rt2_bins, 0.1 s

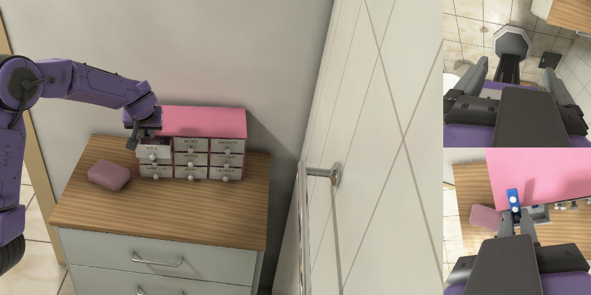R 587 -396 199, 47 6 -88, 11 -99 0, 15. L 359 -11 403, 0 0 -100, 0 -100 0, 94. Camera -359 -672 1020, 74 6 -67, 11 -99 4

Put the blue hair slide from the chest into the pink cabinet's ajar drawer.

0 127 128 124 128 128 128 255 128 128 128 128 128 128 0
